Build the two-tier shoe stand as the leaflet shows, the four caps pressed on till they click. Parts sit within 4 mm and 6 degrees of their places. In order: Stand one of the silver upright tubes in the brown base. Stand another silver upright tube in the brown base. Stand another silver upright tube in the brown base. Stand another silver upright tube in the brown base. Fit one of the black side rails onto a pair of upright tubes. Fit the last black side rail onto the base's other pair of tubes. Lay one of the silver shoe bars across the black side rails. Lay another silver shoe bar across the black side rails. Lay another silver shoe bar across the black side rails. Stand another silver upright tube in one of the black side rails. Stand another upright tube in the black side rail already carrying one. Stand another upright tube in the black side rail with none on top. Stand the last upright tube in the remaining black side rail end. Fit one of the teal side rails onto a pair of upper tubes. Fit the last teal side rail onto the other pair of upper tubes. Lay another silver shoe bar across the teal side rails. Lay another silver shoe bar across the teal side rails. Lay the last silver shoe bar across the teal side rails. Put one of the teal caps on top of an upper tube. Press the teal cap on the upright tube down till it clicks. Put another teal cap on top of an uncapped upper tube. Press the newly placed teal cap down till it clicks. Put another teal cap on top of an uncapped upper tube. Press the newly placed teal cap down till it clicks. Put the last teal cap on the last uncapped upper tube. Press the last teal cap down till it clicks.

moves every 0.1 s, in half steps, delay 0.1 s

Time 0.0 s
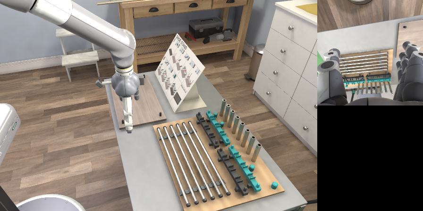C540 R466654431500600500491500600152t500408676i530590678m500590678r470590678e394528394

hold
Ri500503499r500503499
Ri500513494r500513494
Ri500520490r500520490
Ri500528483r500528483
Ri500522485r500522485
Ri500512491r500512491
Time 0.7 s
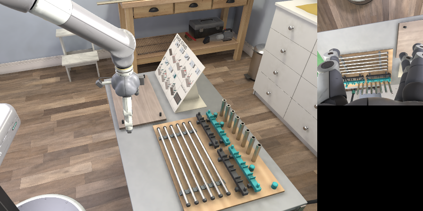C540 R466654431500600500491500600152t500407676i530615665m500590678r470615665e394528394

Ri500506494r500506494
hold
Rt500501500m500499500
R500496500t500509500m500491500
R500490500t500512500m500488500
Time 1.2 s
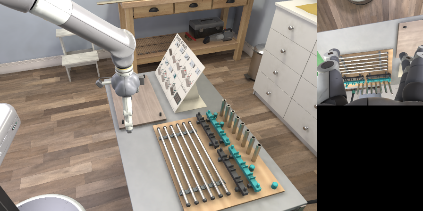C540 R466654431500600500491500600152t500408676i530619662m500589678r470619662e394528394

R500490500t500511500m500489500
Rt500509499m500490499
Rt500507499m500489499
Rt500507499m500489499
Rt500507500m500488500
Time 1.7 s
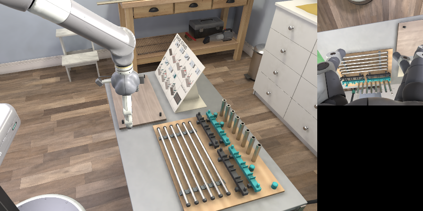C540 R466652431500600500491500600123t500424676i530619662m500570678r470619662e393528394

Rt500507500m500487500 B500500501
Rt500508500m500487500 B500500508
Rt500509500m500488500 B500500521
Rt500509500m500488500 B500500536
R498500504t500509500m500488500 B500500549
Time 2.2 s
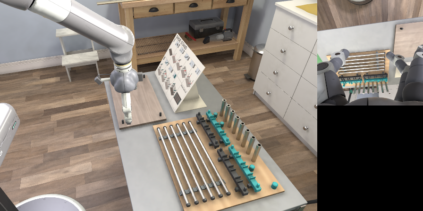C540 R463652437500600500487500599094t500434676i530619662m500552678r470619662e392528396

Rt500509500m500488500 B500500559
Rt500510500m500488500 B500500566
Rt500510500m500488500 B500500571
R498498501t500510500m500488500 B500500573
Rt500511500m500489500 B500500572
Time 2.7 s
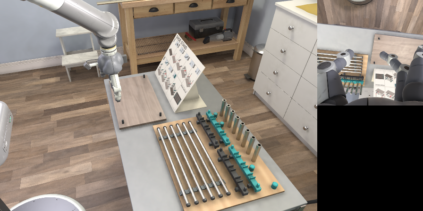C540 R445652467500600500463500593064t500447676i530619662m500534678r470619662e387528409

R500500500t500512500m500495500 B500500567
Rt500512500m500496500 B500500560
Rt500512500 B500500551
Rt500512500 B500500540
R501500497 B500500526
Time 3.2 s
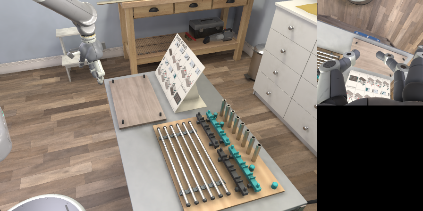C540 R421652492500600500443500582039t500463676i530619662m500525678r470619662e377528422

R503500498t500506498i500504496m500489497r500504496 B500500511
R505500497t500505500i500506495m500500501r500506495 B506500502
Rt500507498i500504496m500491497r500504496 B518500499
Rt500500501i500506495m500505501r500506495 B533500499
Rt500501501i500504496r500504496 B545500499
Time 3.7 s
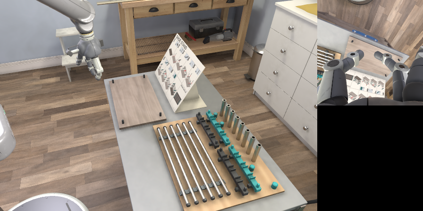C540 R421652497500600500440500580023t500473675i530621660m500519676r470621660e378527426

Rt500500501 B553500500
Rm500503501 B558500500
Ri500504496r500504496 B559500500
B554500499
B546500499
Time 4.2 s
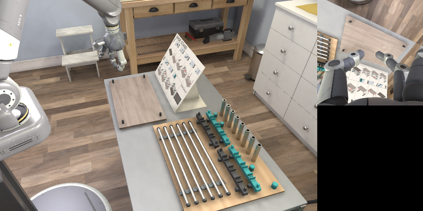C540 R446653515500600500441500580029t500473676i530621660m500525678r470621660e401528443

B535500500
B522500500
hold
hold
hold
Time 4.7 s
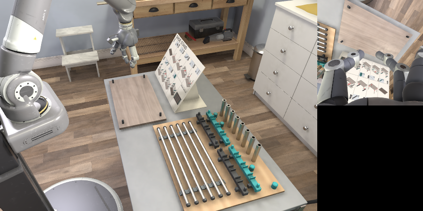C540 R457653523500600500441500580029t500473676i530621660m500525678r470621660e414528453

hold
hold
hold
hold
R500506500e500506500
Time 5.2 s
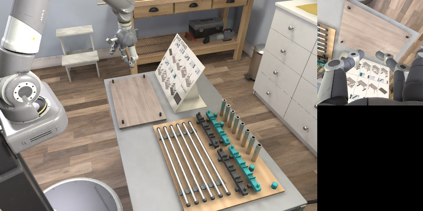C540 R456652523500600500441500580029t500473676i530621660m500525678r470621660e414528453

R500522500e500522500
R500538500e500536500
R500548500e501544502
R500550500e502544503
R500544500e501542502
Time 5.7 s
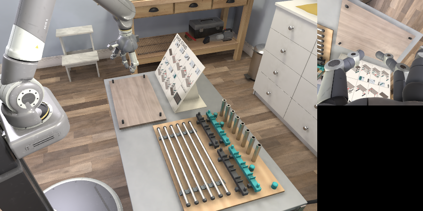C540 R456662523500600500441500580029t500473676i530621660m500525678r470621660e414535453

R500534500e498538497
R500518500e497526495
hold
hold
hold
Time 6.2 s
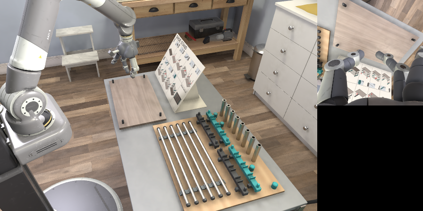C540 R456667523500600500441500580029t500473676i530621660m500525678r470621660e414543453

hold
R511486495502504499500
R530470491501508497500
R558460484502512496500
R583456478504516495500
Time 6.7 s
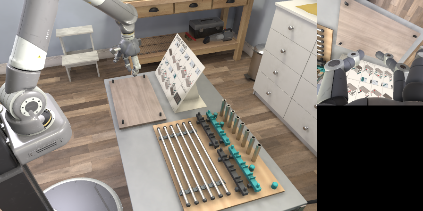C540 R461663522501600501444500583029t500473676i530621660m500525678r470621660e414542452

R598458473503518493500
R603462473505518492500
R602468475505518492500
R604470474502518492500
R605474473502518492500
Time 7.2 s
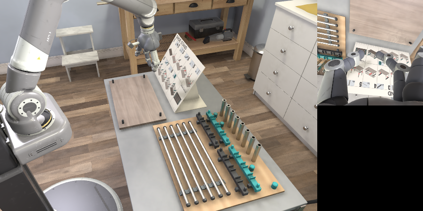C540 R488653515508600504459500591029t500473676i530621660m500525678r470621660e419542448

R605478473502518492500
R604480472502520492500
R605484473504518491500
R607488475504518491500
R607490472501518490500
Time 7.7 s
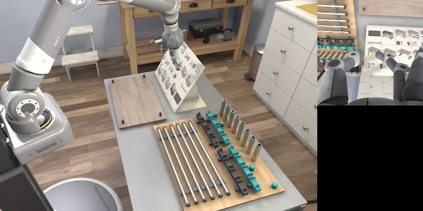C540 R518647508515599504475500597029t500473676i530621660m500525678r470621660e429549450

R607494472501518490500
R607496472501518490500
R607502472501518490500
R607508475501518490500
R605520476501518490500
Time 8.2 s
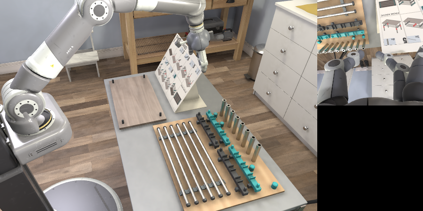C540 R548646501523597501493500600029t500473676i530621660m500525678r470621660e444562453

R599536477501518490500
R587558478501520490500
R571578482499520491500
R552596489498518489500
R536604494498518489500
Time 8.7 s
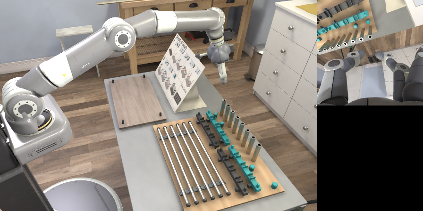C540 R571661495530595496512500599029t500473676i530621660m500525678r470621660e460588456

R521604496498516489500
R512598500499514491500
R504574502500510493500
R499546503500506496500
R498522501
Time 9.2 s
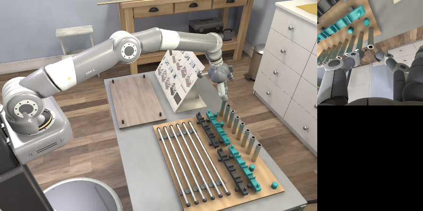C540 R576685494535593491525500597029t500473676i530621660m500525678r470621660e463601460

hold
hold
hold
R498508501502502499500
R497516502
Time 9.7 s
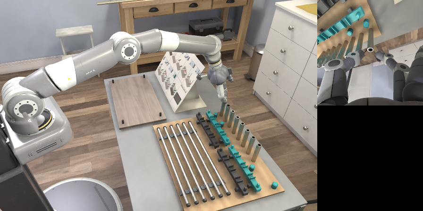C540 R576687494536593490525500597029t500473676i530621660m500525678r470621660e463602460

R498526504
R498532501t500505500i500503497m500496500r500503497
R500528500m500495500
R500516500t500505500m500495500
R500506500t500505500m500495500
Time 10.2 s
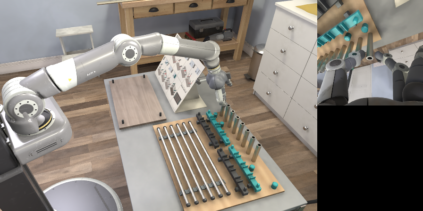C540 R575694495536593491526500597022t500476676i530620661m500521678r470620661e463605461

Rt500505500m500495500
Rt500502499m500497499
R500498500t500506498i500502498m500491497r500502498
R500488500t500510496i500498502m500484493r500498502
R500476500t500512495i500494504m500482492r500494504
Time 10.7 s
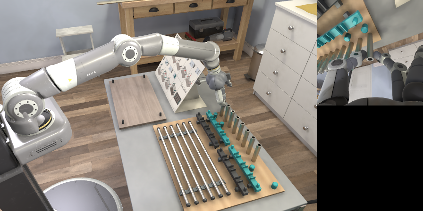C540 R575694495536593491526500597014t500480676i530619662m500517678r470619662e464605461

R500460500t500512495i500493505m500482492r500493505
R500450500i500493505m500482493r500493505
R497430499i500492505r500492505
R495412499500498500500t500511496i500492505r500492505
R487400501i500492505r500492505
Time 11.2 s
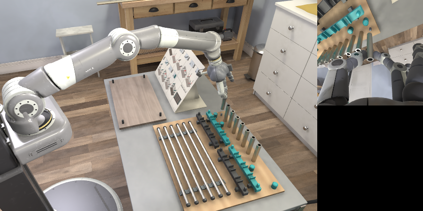C540 R575680495536593491526499597012t500481675i530609669m500517677r470609669e462599460

R479398501500496500500i500492505r500492505
R467400504
R455404506498498501500
R441414510498498501500
R428424513498498501500
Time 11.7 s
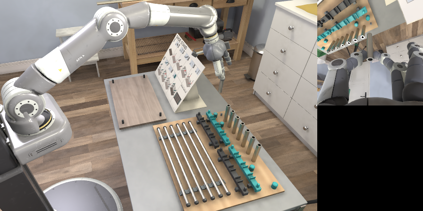C540 R566653496537592492523499597012t500481675i530600675m500516678r470600675e454579459

R416438520498498501500
R408454526499498503500
R405472532499498503500
R404482538498498501500
R405492548498496501500
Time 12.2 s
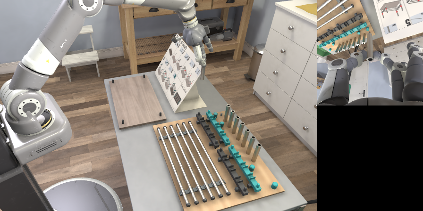C540 R542640502537593493520500598012t500481675i530599675m500516678r470599675e435558458

R408500556
R414508562501498502500
R418512566501498502500
R423516570498498501500
R426522575498498501500
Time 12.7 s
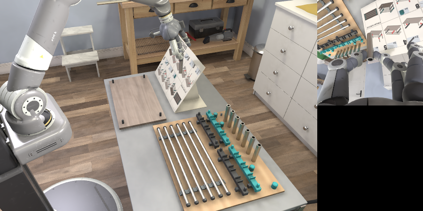C540 R518641518537593494518499598012t500481675i530599675m500516678r470599675e421550460

R430528578499496503500
R436530579
R438532580500496500500
R439536581
R443540579502498499500
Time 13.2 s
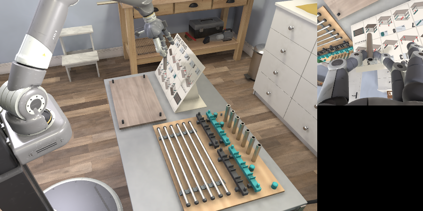C540 R499649540537593494515500599012t500481675i530599675m500516678r470599675e415553470

R446544577502496499500
R447548579
R449552578501496502500
R451556577
R451556574500496500500
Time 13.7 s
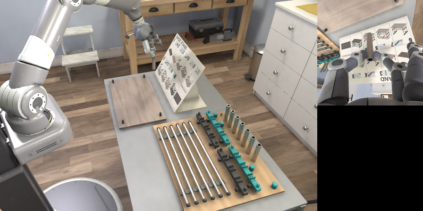C540 R485662561537593495512500599012t500481675i530599675m500516678r470599675e411563483

R451558574
R453562573502496499500
R458562565
R463558558
R474544542502498499500
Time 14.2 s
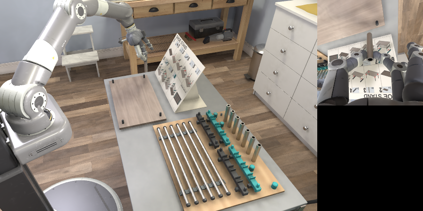C540 R472679580537593496510501600012t500481675i530599675m500516678r470599675e408581497

R485530525
R495512510503498501500
R498502501501498502500
hold
hold
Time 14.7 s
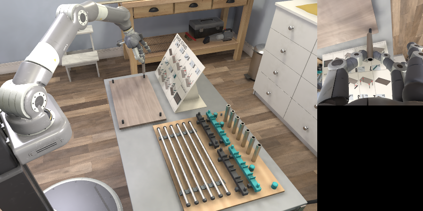C540 R468684585537593497508500600012t500481675i530599675m500516678r470599675e407589501

R501506497506500499500
R501514495510500497500
R500518496506500499500
R499520498
R500528500
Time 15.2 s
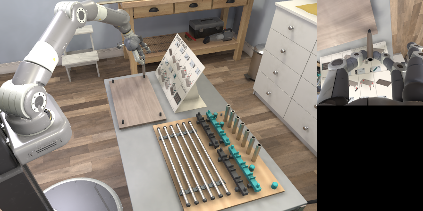C540 R468687585538592501508496600012t500481675i530599675m500516678r470599675e407586500

R500528500
R500522500
R500514500
hold
R500502500
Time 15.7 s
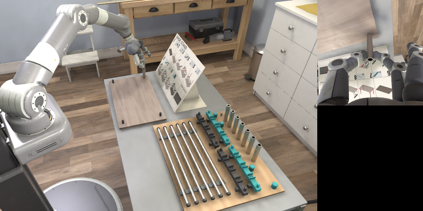C540 R468693585538592501509496600012t500481675i530599675m500516678r470599675e407589501

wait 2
Rt500508497m500486494
R500498500t500503499m500495498
Rt500499500m500501500
Rt500498500m500502500
R501498497t500497500m500503500
R501496497t500496500m500503500
R500490500t500494500i500512492m500505500r500512492
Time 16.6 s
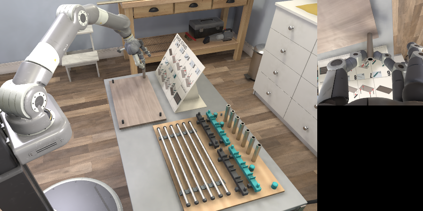C540 R469693585538592501508496600018t500479675i530599675m500520678r470599675e407589501

R500482500t500496500i500518488r500518488
R500470500t500497500i500519487m500503500r500519487
R502458496i500514489m500502500r500514489
R518444487500502500500i500509493r500509493
R534436475499504498500
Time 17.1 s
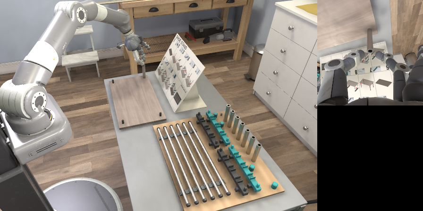C540 R469685584538592501508495600027t500474675i530620661m500524678r470620661e407586499

R551428464499506498500i500503497r500503497
R560424456499508498500
R567426452499506498500i500501499r500501499
R569430448499506498500i500503497r500503497
R571434447498506497500i500503497r500503497
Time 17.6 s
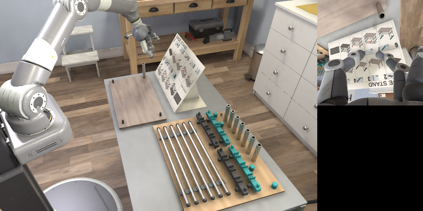C540 R485665573540592499514496599028t500474675i530621660m500525678r470621660e411575492

R574438445496506498500i500504496r500504496
R578444443497508499500i500503497r500503497
R580448442499508498500i500503497r500503497
R580454439498506497500
R581462437498506497500
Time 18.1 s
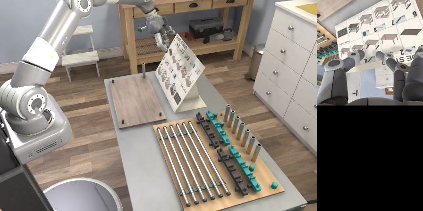C540 R506650558541591495520497598028t500474675i530619662m500525678r470619662e419569484

R585470436499506498500i500503497r500503497
R586474434499506498500i500503497r500503497
R585482432498506497500i500506494r500506494
R584490430498506497500
R583500428498506497500
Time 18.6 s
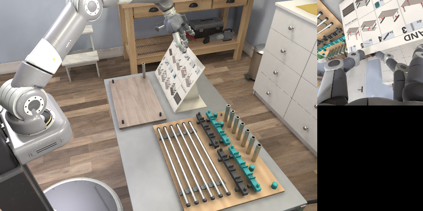C540 R529642540543590491525498597028t500474675i530618663m500525678r470618663e429570478

R584508426499506498500
R581514425499506498500
R578522424498506497500
R574530425498506497500
R568538423498506497500
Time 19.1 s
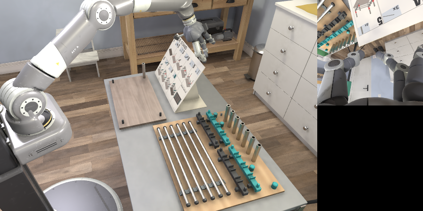C540 R552646520544589487531499595028t500474675i530619662m500525678r470619662e441575472

R565544423500506496500
R559552424501506497500
R555558425499506498500
R551566427498506497500
R546574432498506497500
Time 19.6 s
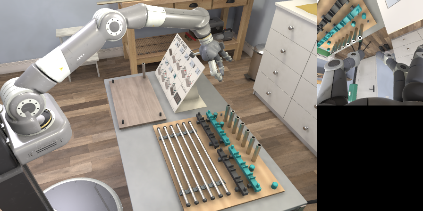C540 R569660499544588483536499593028t500474675i530619662m500525678r470619662e451582465

R540580438498506497500
R532582448498506497500
R523582460499506498500
R513566478
R506544491499502498500
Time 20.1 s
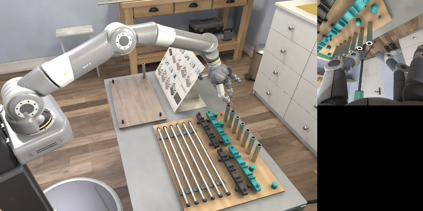C540 R578682485545587479542500591028t500474675i530619662m500525678r470619662e459594462

R501518497
hold
hold
hold
R498512501
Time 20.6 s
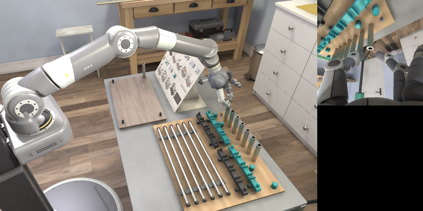C540 R579686484545587479542500591028t500474675i530619662m500525678r470619662e460597462

R497524502
R498532501
R500532500502498499500t500503500m500496500
R500524500t500509500m500495500
R500516500t500504500
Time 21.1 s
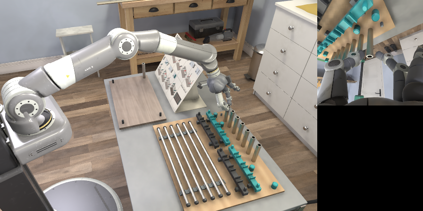C540 R578693484545587479542500591025t500475675i530619662m500523678r470619662e461599463

Rt500504500m500495500
R500502500t500504500m500495500
R499500498m500495500
Rt500503499i500505496m500494498r500505496
R500498500t500507497i500501499m500487494r500501499
